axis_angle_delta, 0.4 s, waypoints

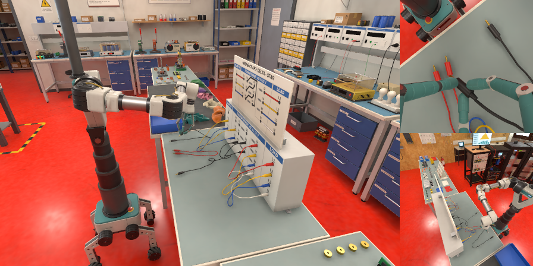R 507 7 920, -24 0 -97, 91 35 -22, 15, tips 0 -20 200, 10 1 197, -11 1 197. Base. Camera 258 -1279 1619, 24 85 -48, 96 -28 -1

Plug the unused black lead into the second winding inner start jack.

position: 6.9 -7.3 6.6; rotation: -0.03 -0.53 0.85 49.5; gripper: 0.0; thumb: 0.0 0.1 0.0; index: -1.8 -0.2 -0.7; middle: 1.8 -0.1 -0.6
base: 0.0 -0.1 0.0
